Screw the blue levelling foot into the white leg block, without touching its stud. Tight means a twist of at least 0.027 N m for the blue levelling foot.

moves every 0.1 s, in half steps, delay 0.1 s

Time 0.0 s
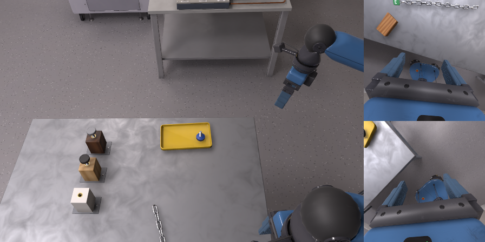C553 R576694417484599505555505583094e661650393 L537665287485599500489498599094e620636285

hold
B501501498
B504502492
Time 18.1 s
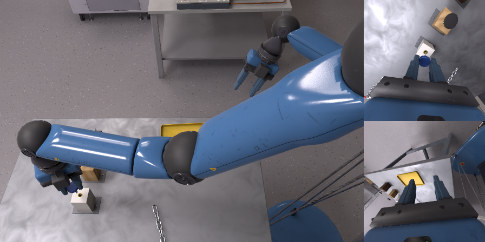C553 R543692422458589484590539478046e632650386 L420694341500600500594500535029e498628324

L504528503
L503522501
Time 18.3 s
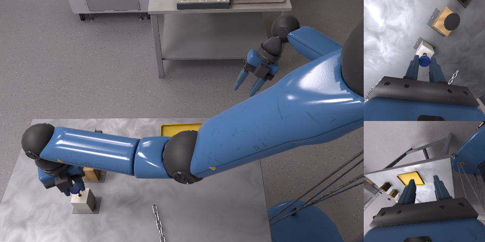C553 R543692422458589484590539478046e632650386 L421697342500600500594500535029e498628325

L500514500500508500500
L500506500500544500500
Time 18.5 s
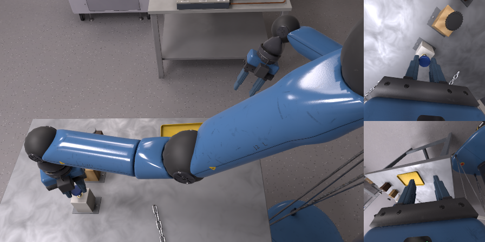C553 R543692422458589484590539478046e632650386 L421698342500600500594500534029e498628325

L500506500500582500500
L500506500500598500500
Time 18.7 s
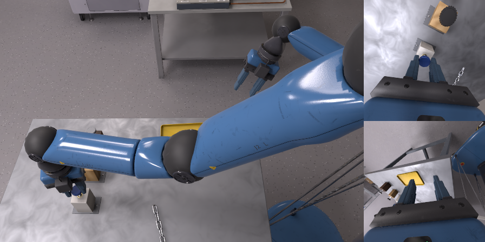C553 R543692422457589484589539478046e632650386 L421698342500600500600500503029e498628325

L501506502500602500500
L501506502500602500500
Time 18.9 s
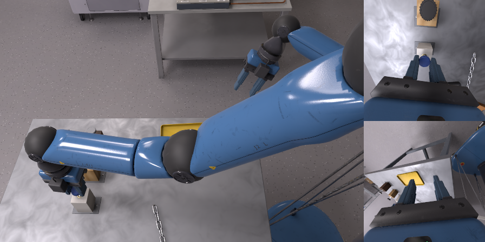C553 R543692422457589484590539478046e632650386 L421698342500600500594500466029e498628325

L501506502500602500500
L500506500500604500500
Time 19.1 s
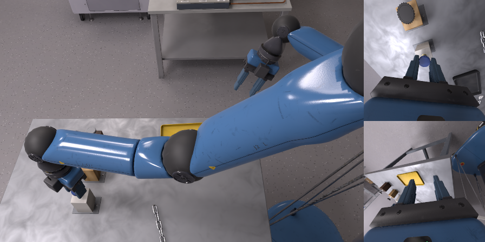C553 R543692422457589484590539478046e632650386 L421698342500600500581500441029e498628325

L502506499500604500500
L502506499500602500500
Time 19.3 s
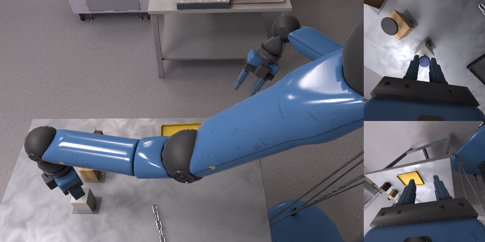C553 R543692422457589484590539478046e632650386 L421698342500600500543500410029e498628325

L503506501500602500500
L503506501500604500500
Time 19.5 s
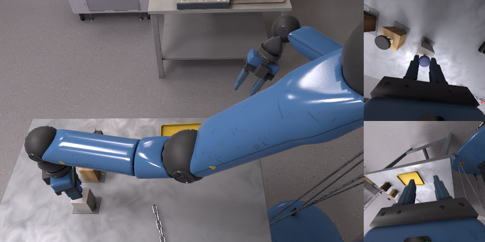C553 R543692422457589484590539478046e632650386 L421698342500600500506500400029e498628325

L503506501499604498500
L502506499499604498500
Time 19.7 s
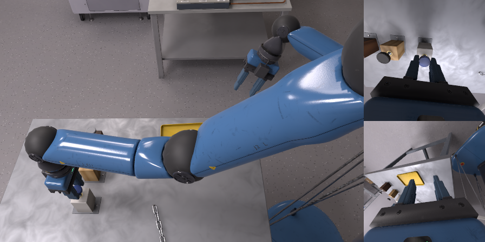C553 R543692422457589484590539478046e632650386 L421698342500600500477500403029e498628325

L502506499500602500500
L502506499500602500500
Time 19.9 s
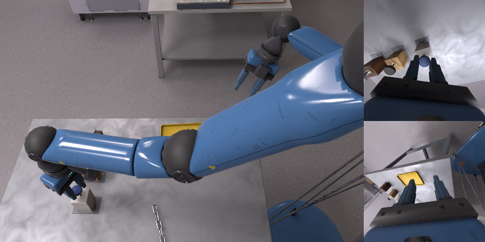C553 R543692422457589484590539478046e632650386 L421698342500600500434500425029e498628325

L502506499499602498500
L502506499500604500500
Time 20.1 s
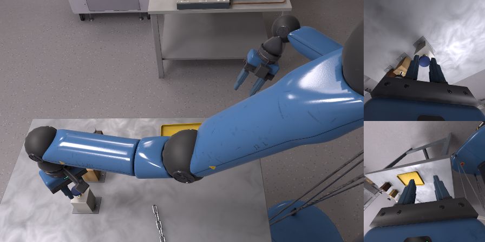C553 R543692422457589484590539478046e632650386 L421698342500600500416500446029e498628325

L502504499500604500500
L502504499500602500500
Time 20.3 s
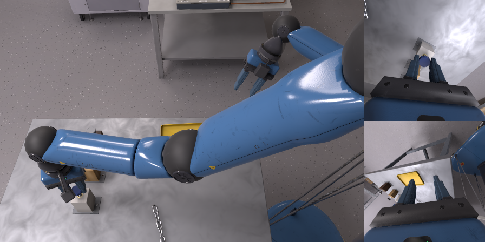C553 R543692422457589484590539478046e632650386 L421698342500600500400500492029e498628325

L500504500498602501500
L500504500498604501500
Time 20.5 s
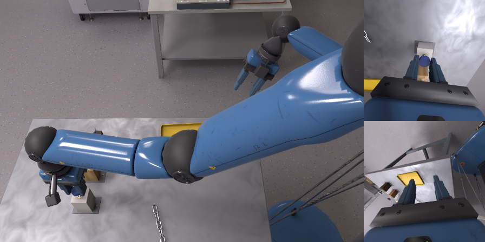C553 R543692422457589484590539478046e632650386 L421698342500600500405500530029e498628325

L500504500500604500500
L500504500500602500500
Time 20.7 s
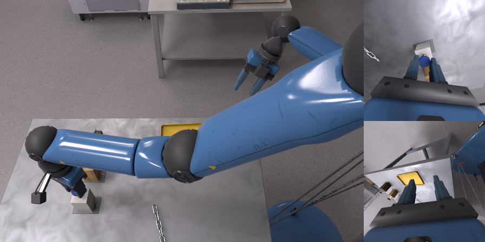C553 R543692422457589484590539478046e632650386 L421698342500600500423500564029e498628325

L500504500500602500500
L500504500500604500500
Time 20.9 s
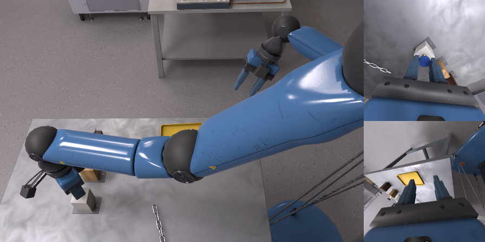C553 R543692422457589484590539478046e632650386 L421698342500600500453500588029e498628325

L500504500500596500500
L500504500500560500500
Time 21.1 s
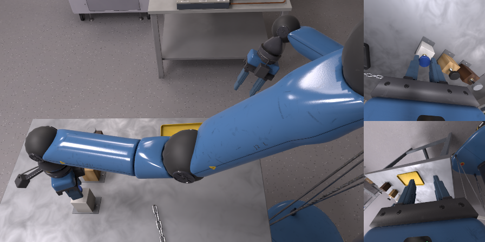C553 R543692422457589484590539478046e632650386 L421698342500600500488500599029e498628325

L500504500500522500500
hold
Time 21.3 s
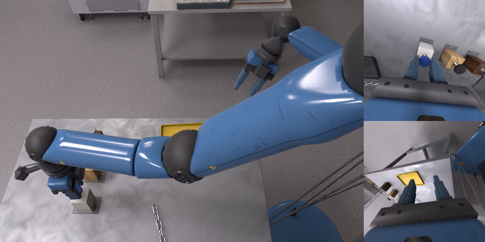C553 R543692422457589484590539478046e632650386 L421698342500600500497500600029e498628325

hold
L500500500
hold
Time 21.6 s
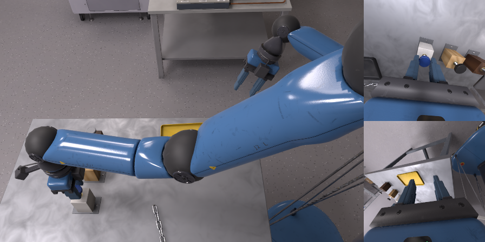C553 R543692422457589484590539478046e632650386 L421698342500600500498500600029e498628325

hold
hold
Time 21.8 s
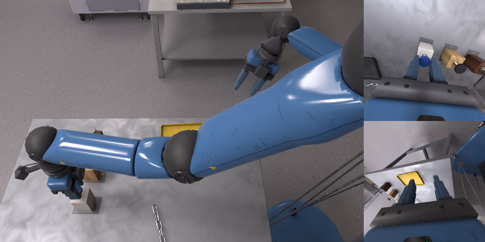C553 R543692422458589484590539478046e632650386 L421698342500600500498500600029e498628325

L498500501500500500510
L498500501500500500509
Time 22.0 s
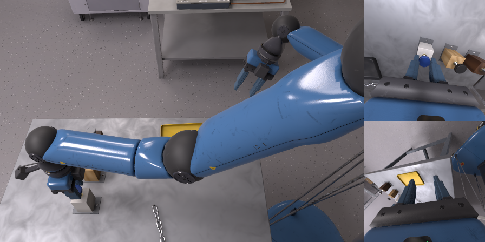C553 R543692422457589484590539478046e632650386 L421698342500600500498500600029e498628325

hold
hold
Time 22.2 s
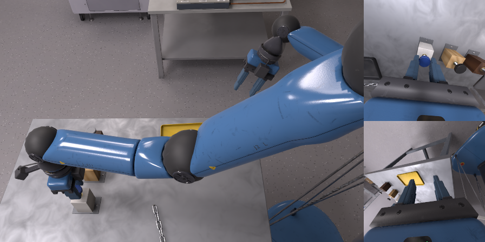C553 R543692422457589484590539478046e632650386 L421698342500600500498500600039e498628325

L500500500500498500500
L502502499500464500500
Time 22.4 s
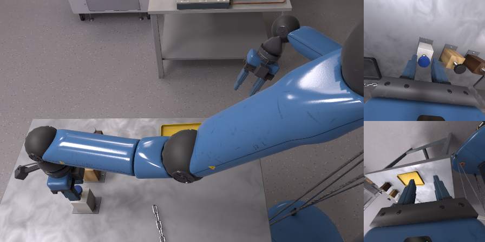C553 R543692422458589484590539478046e632650386 L420699342500600500497500600038e498628325

L502502499500422500500
L502502499500400500500
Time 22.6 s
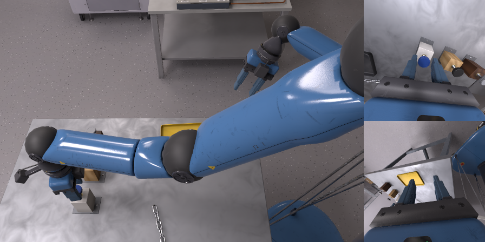C553 R543692422458589484590539478046e632650386 L421699342500600500478500598038e498628325

L502500499500396500500
L502498499500396500500
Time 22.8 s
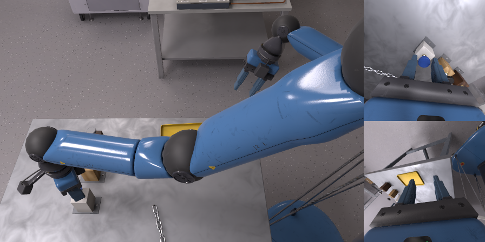C553 R543692422457589484590539478046e632650386 L421699342500600500435500576038e498628325

L500498500500396500500
L500500500500396500500
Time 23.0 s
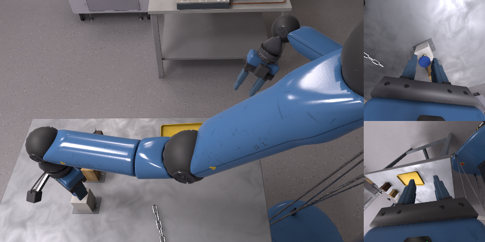C553 R543692422458589484590539478046e632650386 L421699342500600500415500553038e498628325

L500500500500396500500
L500498500500396500500
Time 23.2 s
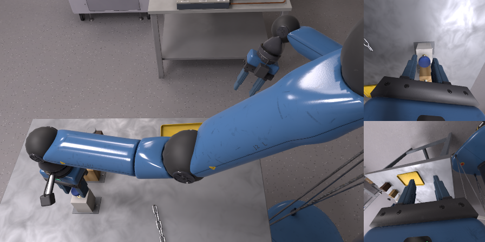C553 R543692422458589484590539478046e632650386 L421699342500600500400500507038e498628325

L500498500500396500500
L500498500500394500500
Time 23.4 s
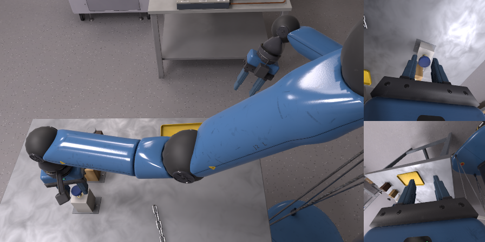C553 R543692422458589484590539478046e632650386 L421699342500600500405500468038e498628325

L500498500500394500500
L500498500500396500500
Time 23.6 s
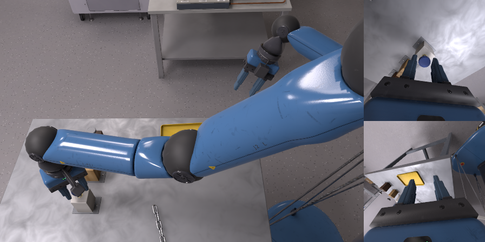C553 R543692422458589484590539478046e632650386 L421699342500600500426500433038e498628325

L500500500500396500500
L502500499500396500500
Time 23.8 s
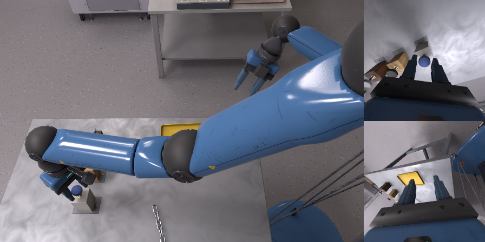C553 R543692422458589484590539478046e632650386 L421699342500600500457500410038e498628325

L502498499500396500500
L500498500500396500500
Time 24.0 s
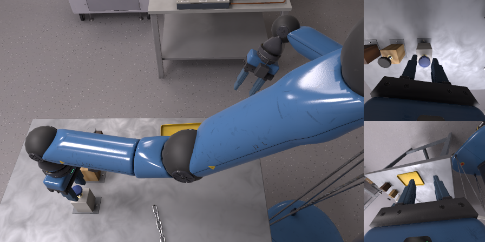C553 R543692422458589484590539478046e632650386 L421699342500600499486499401038e498628325

L500498500500396500500
L500500500501396502500
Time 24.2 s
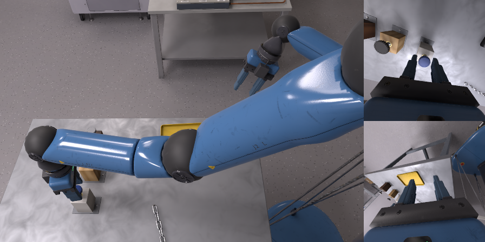C553 R543692422458589484590539478046e632650386 L421698342500600499525499403038e498628325

L500500500501398502500
L500500500500430500500
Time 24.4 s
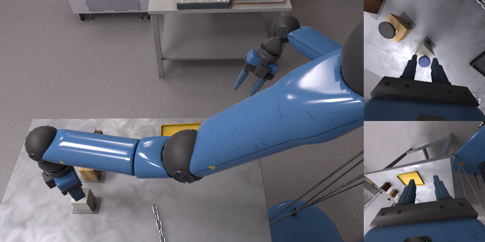C553 R543692422458589484590539478046e632650386 L421699342500600500560500420038e498628325

L500498500500472500500
hold
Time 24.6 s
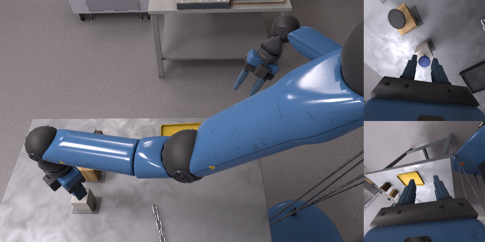C553 R543692422458589484590539478046e632650386 L421698342500600500576500435038e498628325

L502500499500500500488
hold
hold
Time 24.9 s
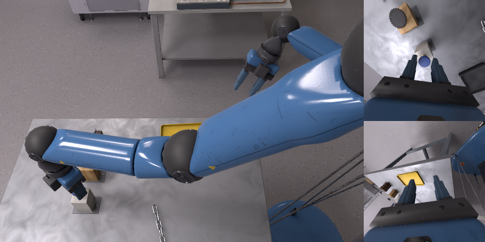C553 R543692422458589484590539478046e632650386 L421698342500600500576500435038e498628325

hold
hold
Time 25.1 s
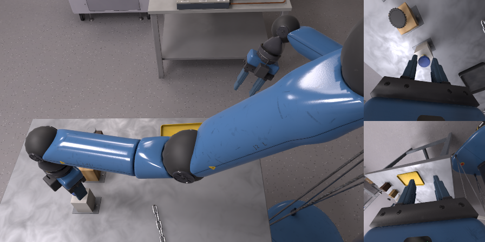C553 R543692422458589484590539478046e632650386 L421698342500600500576500435029e498628325

hold
L500500500500504500500
L500500500502536499500
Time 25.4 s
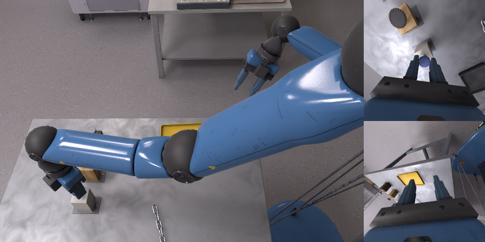C553 R543692422458589484590539478046e632650386 L421698342500600500576500435029e498628325

L500500500500578500500
L500500500500600500500
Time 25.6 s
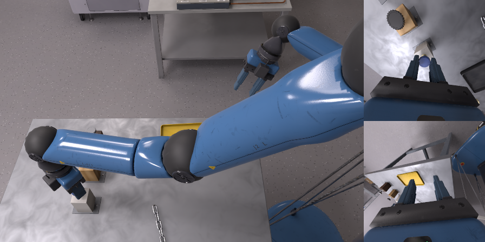C553 R543692422457589484590539478046e632650386 L421698342500600500562500422029e498628325

L500500500500604500500
L500500500500604500500
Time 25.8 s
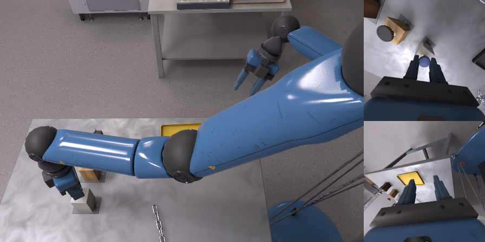C553 R543692422458589484590539478046e632650386 L421698342500600500527500404029e498628325

L500500500500604500500
L500500500500604500500
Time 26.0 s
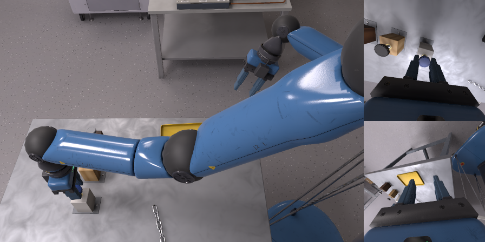C553 R543692422458589484590539478046e632650386 L421699342500600500488500401029e498628325

L500500500500604500500
L500500500500604500500
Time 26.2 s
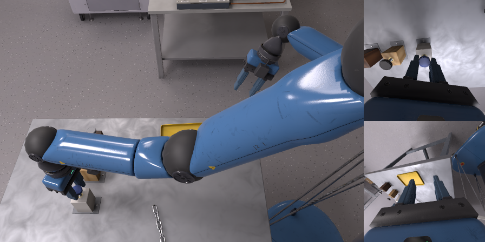C553 R543692422458589484590539478046e632650386 L421699342500600500450500413029e498628325

L500500500500604500500
L500500500500604500500
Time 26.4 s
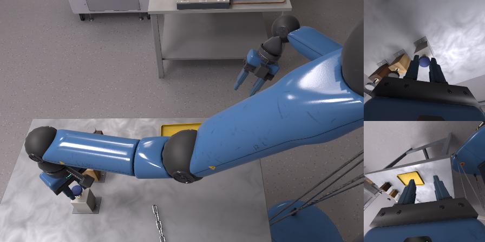C553 R543692422458589484590539478046e632650386 L421699342500600500421500439029e498628325

L500500500500606500500
L501500502500604500500
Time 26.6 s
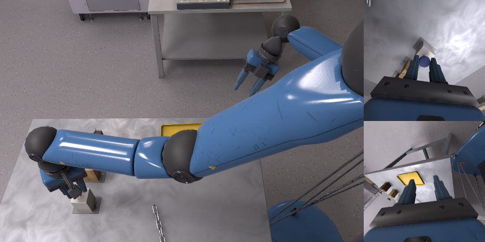C553 R543692422458589484590539478046e632650386 L421699342500600500403500474029e498628325

L501500502500604500500
L501500502500604500500
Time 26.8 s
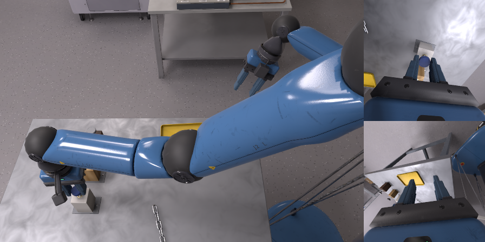C553 R543692422458589484590539478046e632650386 L421699342500600500400500504029e498628325

L500500500500604500500
L500500500500606500500
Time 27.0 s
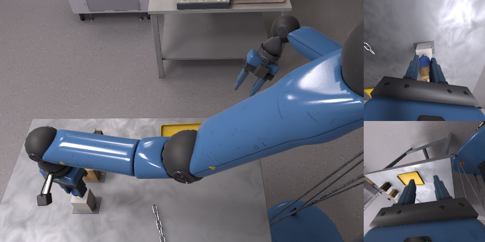C553 R543692422458589484590539478046e632650386 L421699342500600500414500551029e498628325

L501500502500604500500
L501500502500604500500
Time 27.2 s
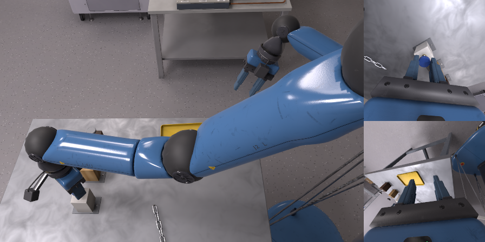C553 R543692422458589484590539478046e632650386 L421699342500600500433500575029e498628325

L501500502500602500510
L502500499500570500509
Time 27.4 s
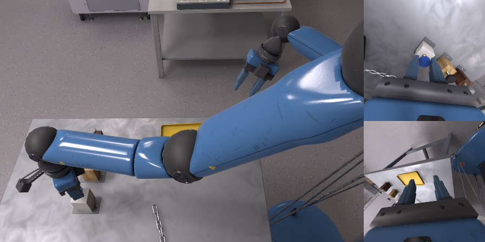C553 R543692422458589484590539478046e632650386 L421699342500600500467500594029e498628325

L502500499500528500500
hold
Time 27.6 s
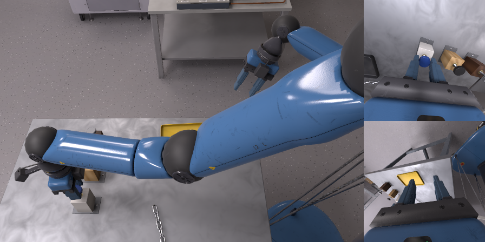C553 R543692422458589484590539478046e632650386 L421699342500600500498500600029e498628325

hold
L500498500
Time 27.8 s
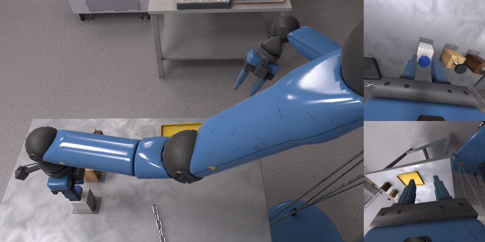C553 R543692422458589484590539478046e632650386 L421699342500600500498500600038e498628325

hold
hold
L500500500500456500500
